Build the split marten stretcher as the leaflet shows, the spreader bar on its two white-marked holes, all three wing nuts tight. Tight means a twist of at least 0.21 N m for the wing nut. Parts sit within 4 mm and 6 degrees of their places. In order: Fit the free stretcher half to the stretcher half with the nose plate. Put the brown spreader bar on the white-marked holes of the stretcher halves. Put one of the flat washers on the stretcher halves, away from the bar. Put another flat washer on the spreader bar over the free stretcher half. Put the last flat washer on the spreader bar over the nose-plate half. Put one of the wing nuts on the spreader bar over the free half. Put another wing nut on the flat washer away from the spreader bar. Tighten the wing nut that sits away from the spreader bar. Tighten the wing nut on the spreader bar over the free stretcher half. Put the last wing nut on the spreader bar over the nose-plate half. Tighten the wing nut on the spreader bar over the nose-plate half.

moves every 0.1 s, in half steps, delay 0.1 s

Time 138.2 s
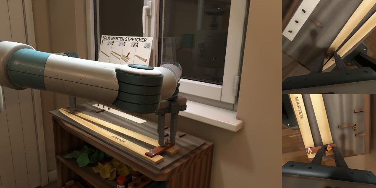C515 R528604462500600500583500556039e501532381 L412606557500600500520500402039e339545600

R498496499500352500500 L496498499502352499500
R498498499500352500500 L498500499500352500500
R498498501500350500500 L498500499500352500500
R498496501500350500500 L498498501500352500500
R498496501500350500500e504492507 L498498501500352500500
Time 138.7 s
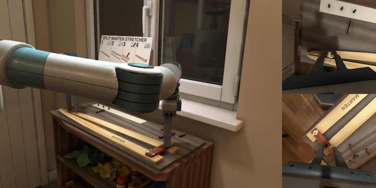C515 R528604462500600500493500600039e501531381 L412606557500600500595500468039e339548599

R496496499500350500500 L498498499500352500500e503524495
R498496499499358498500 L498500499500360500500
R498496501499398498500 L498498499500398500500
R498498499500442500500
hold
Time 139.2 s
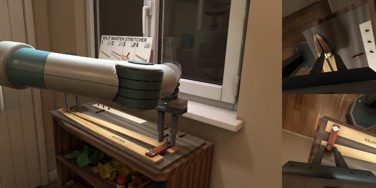C515 R528604462500600500413500549039e501530381 L412606557500600500580500560039e339553598

hold
hold
hold
R496498501499500498461 L498498501500500500461
hold
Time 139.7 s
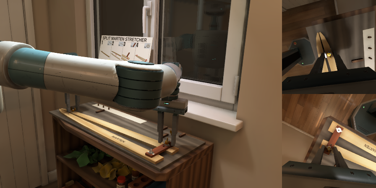C515 R528604462500600500409500540039e501530381 L412606557500600500574500567039e339553598

hold
hold
R498498501500526500500 L496498501500524500500
R498498501500570500500 L496498501500570500500
R498498501500612500500 L496498501500612500500
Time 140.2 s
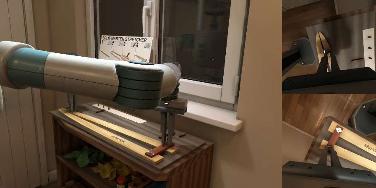C515 R528604462500600500410500543013e501530381 L412606557500600500575500566012e339553598

R498498499500636500500 L498498501500636500500
R498498499502646499500 L498498499500644500500
R498498499502648499500 L498498499500648500500
R498498499500648500500 L498498499500650500500e502476506
R498498501500650500500 L498498499500650500500
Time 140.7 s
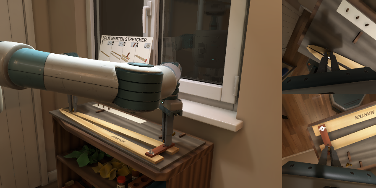C515 R528604462500600500475500597013e501531381 L412606557500600500599500484012e339550599

R498498501500650500500 L498498499500650500500
R496498501500650500500 L498498499500650500500
R496498501500650500500e501500504 L496498501500650500500e500476506
R496498501500650500500 L498498501500650500500
R496498499502650499500 L498498501500648500500
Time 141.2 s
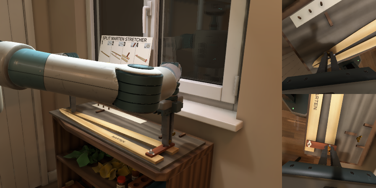C515 R528604462500600500571500570012e501532381 L412606557500600500536500407012e339545600

R498498499502648499500 L498498499500648500500
R498498499500648500500 L498498499500650500500
R498498499500650500500 L498498499500650500500
R498498501500650500500e502500506 L496498501500650500500e499476504
R498498501500650500500 L496498501500650500500
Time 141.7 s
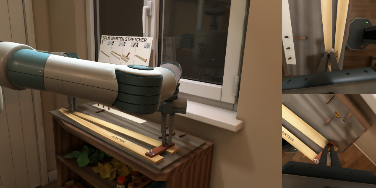C515 R528604462500600500597500474012e501533381 L412606557500600500437500422012e339541601

R498498501500650500500 L496498501500650500500
R498498501500650500500 L498498499500650500500
R498498499500650500500 L498498501500648500500
R498498499500650500500 L498498501500648500500
R496498499500650500500e502502506 L498498501500650500500
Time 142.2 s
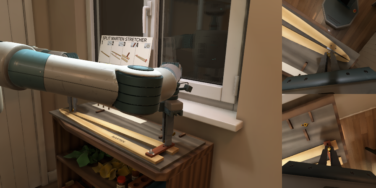C515 R528604462500600500526500403012e501533381 L412606557500600500401500515012e339537602

R496498499500648500500 L496498499500650500500
R496498501500648500500 L496498499500650500500
R498498501500650500500 L496498499500650500500
R498498501500650500500e502502508 L498498501500650500500e506482500
R498498501500650500500 L498498501500650500500
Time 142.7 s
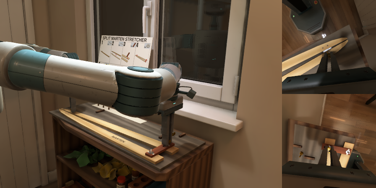C515 R528604462500600500430500429012e501533381 L412606557500600500463500593012e339535602

R498498501500624500500 L498498501500624500500
R498498499500580500500 L498498499500580500500
R498498499500538500527 L498498501500538500527
hold
hold
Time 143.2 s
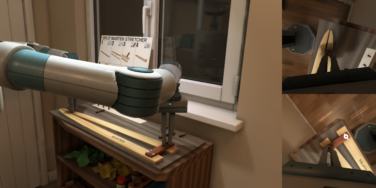C515 R528604462500600500400500497018e501534381 L412606557500600500537500593014e340532602

hold
R496496501500476500500 L496500499500474500500
R496496501500432500500 L496500499500430500500
R496496501500390500500 L496500499500388500500
R498498501499364498500 L498498499502364499500e500510500
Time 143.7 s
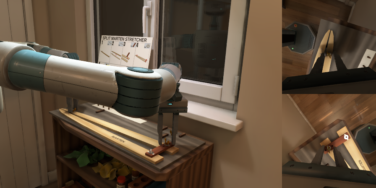C515 R528604462500600500401500486039e501534381 L412606557500600500526500596039e340532602

R498498501499354498500e501496504 L498498501500356500500
R498498499499352498500 L498498499500352500500
R498496499500350500500 L498498501500352500500
R498498499500350500500 L498500499500350500500
R498498501500350500500 L498498501500350500500
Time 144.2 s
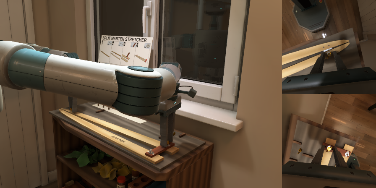C515 R528604462500600500457500410039e501533381 L412606557500600500434500575039e340535602

R498498501500352500500e504492507 L498498499500350500500
R496496501500352500500 L496498499500352500500e501518498
R498496499500352500500 L496498501500352500500
R496496499500352500500 L498498501499352498500
R498498499500350500500 L498500501499350498500
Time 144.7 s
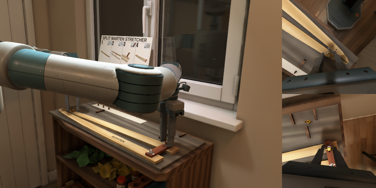C515 R528604462500600500564500423039e501532381 L412606557500600500404500471039e339539601

R498498499500350500500 L498500499500350500500
R498496501500350500500 L498500499500350500500e501512498
R496496501500352500500 L498498501500350500500
R496496501500352500500 L498498501500352500500
R496498499500352500500 L496498499500352500500
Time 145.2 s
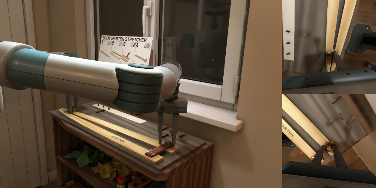C515 R528604462500600500600500507039e501532381 L412606557500600500467500406039e339542601

R498498499500350500500 L496498499500352500500
R498498499500350500500 L498498499500350500500
R498496501500350500500e501498504 L498500499500350500500
R498496501500352500500 L498500501500350500500
R498496501500352500500 L498498501500350500500
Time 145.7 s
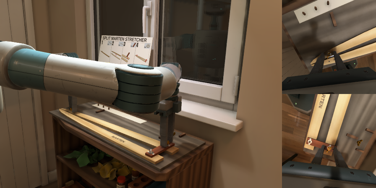C515 R528604462500600500544500590039e501532381 L412606557500600500565499424039e338546600

R498498501500352500500 L498498501500350500500
R498498501500350500500e504494507 L498498499501352502500
R498498499499350498500 L498500499500352500500e505520494
R498496499499352498500 L498500499500352500500
R496496499499376498500 L498496501500376500500
